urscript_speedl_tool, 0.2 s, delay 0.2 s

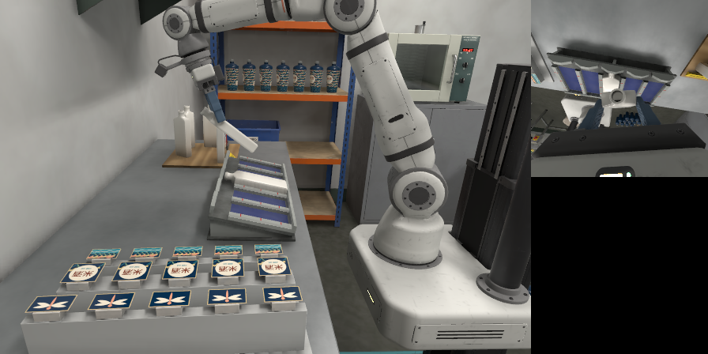R -113 167 870, 35 94 -2, -24 10 97, 58. Base. Camera 383, 1 35 94, 100 -2 0

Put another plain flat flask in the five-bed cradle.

speedl(in_tool([-0.008, -0.211, 0.104, 0.02, -0.44, 0.24]), a=5)
rq_move(144)
set_base([0.000, 0.000, 0.00])
